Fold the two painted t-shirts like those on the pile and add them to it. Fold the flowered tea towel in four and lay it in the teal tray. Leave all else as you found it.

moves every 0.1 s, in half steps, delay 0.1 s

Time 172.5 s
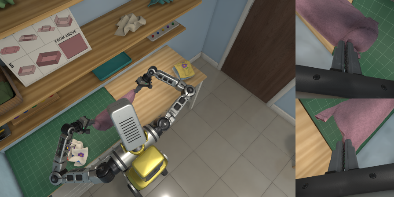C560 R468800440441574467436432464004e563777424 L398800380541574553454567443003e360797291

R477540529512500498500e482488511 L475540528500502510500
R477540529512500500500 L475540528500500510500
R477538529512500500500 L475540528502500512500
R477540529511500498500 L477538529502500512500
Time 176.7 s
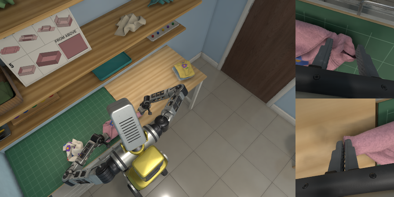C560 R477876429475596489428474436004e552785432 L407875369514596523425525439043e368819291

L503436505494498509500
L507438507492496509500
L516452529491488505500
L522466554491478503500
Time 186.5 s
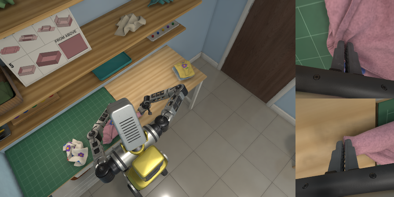C560 R477876429475596489428474436004e552785432 L421880422501600501527501404004e400809354

L501450496505500497500
L501450496
L501450494503500496500
L501450496505500497500
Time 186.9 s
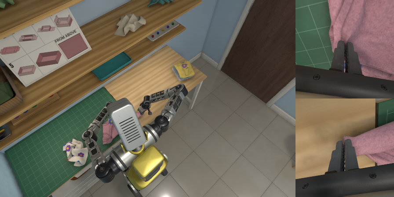C560 R477876429475596489428474436004e552785432 L422869421502600505527504404004e394804352

L501454496
L500472498
hold
hold
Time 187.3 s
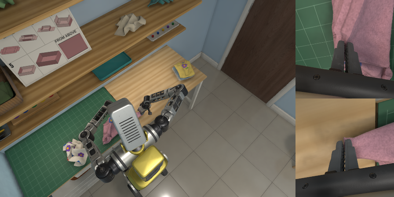C560 R477876429475596489428474436004e552785432 L422861420504600506527505404004e390800351

hold
hold
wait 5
R490468496502496502500 L492476485504494499500
R479438494506490503500 L483452469508490499500
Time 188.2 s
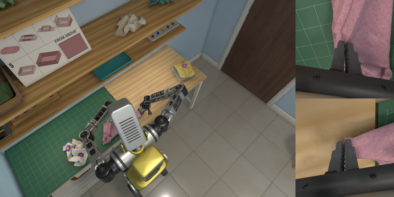C560 R477876429475596489428474436004e552785432 L422861420504600506527505404004e390800351

R471424491506488503500 L478440462510490500500
R471426489506488503500 L480442462508490499500
R473426492505488505500 L479444464506488499500
R473426492503490505500 L480444462506488499500
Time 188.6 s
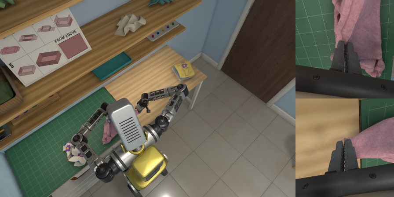C560 R472862428473596491434475429004e554783431 L418850413503599514534512407004e379796343

R473426492503490505500 L478444462508488501500
R473428492506488503500 L479444464508490501500
R476432488505490505500 L481444465507492497500
R478438484503494507500 L484448463507496497500
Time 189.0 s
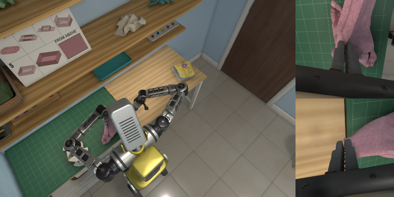C560 R466845426471595492441476423004e553779431 L413837405502598520541518411004e371791335

R478440484503496507500e491478503 L486448463509498497500
R479440482503496505500 L488448464509498497500
R481440483503496505500 L486448463509498497500
R481440483503496507500 L486446463509498495500
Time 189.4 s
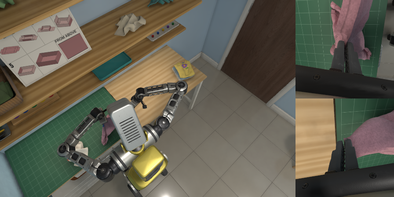C560 R462833423467594494445475420004e551775432 L410827398503597526544522413004e366787325

R481440483503496507500 L488446464507498495500
R481440483503496507500 L486448463507498497500
R479440482503496507500 L486448463509498497500
R479440482503496507500 L486448463509498497500
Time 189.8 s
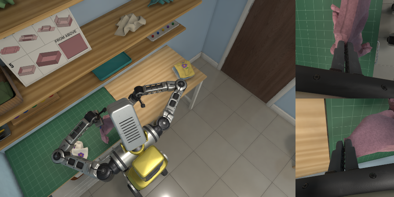C560 R457818419462593495449475418004e549771433 L407814389506594532546526415004e362783316

R479438482503496507500e481472503 L486448463509498497500
R480438485503496505500e481470503 L487446466507498495500
R482434485505494507500e484468499 L489440470509498495500
R484430487507494509500 L488436474509496497500
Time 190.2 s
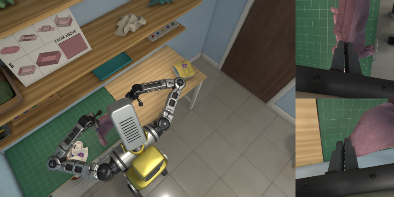C560 R453807415459591496452475416004e545766434 L404804381507592538548530418004e359779306

R486426488507494509500 L490432476508496499500
R484426487505492509500 L490432476511496498500
R484426487505492509500 L490432476511498498500
R484426487507494509500 L490432476509498497500
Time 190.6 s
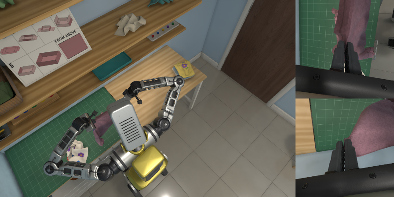C560 R449789412453588498458476413004e542760433 L402788375508589546551536422004e359774300

R486426488507494507500e485464492 L490432476509496497500
R486432488505494507500 L491436478511496498500
R491458492503496505500 L494460487
R496486497
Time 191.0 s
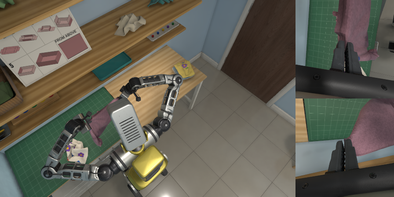C560 R446775410448586499463477410004e538753432 L400775370509585551553540425004e359769295

L500500502
hold
hold
hold
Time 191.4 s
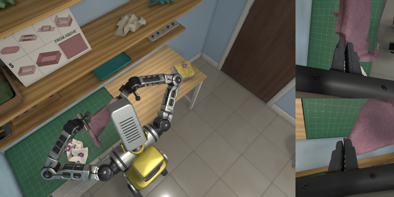C560 R445771409447585500465477409004e537752432 L399771369509584553553541426004e359769295

hold
hold
hold
hold
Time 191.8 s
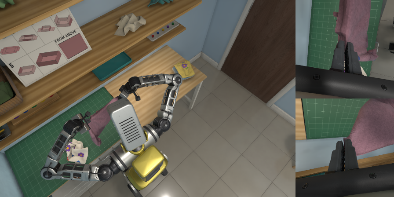C560 R445771409447585499465477409004e537752432 L399771369509584553553541426004e359769295

hold
hold
hold
hold
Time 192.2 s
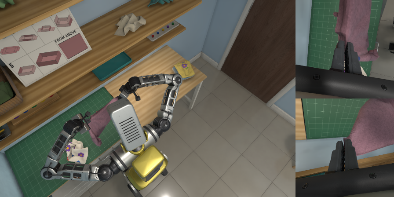C560 R445771409447585499465477409004e537752432 L399772369509584553553541426004e359769295

hold
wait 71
R496490499508502501500 L503524505502502486500
R494480499514504500500 L507548509506504475500
R490476496516506499500 L505560509507504469500
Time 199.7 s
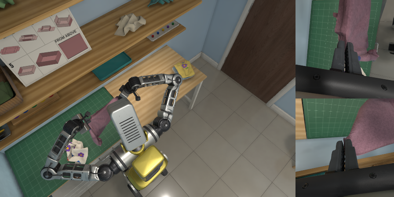C560 R445771409447585502464479409004e537751432 L400773370512584553554539426004e359771294

R490476496516506499500 L505558509507506469500
R492478499516506501500 L506556511507506471500
R492478499516506501500 L508554513507504471500
R494480499514506500500 L521552522506504473500
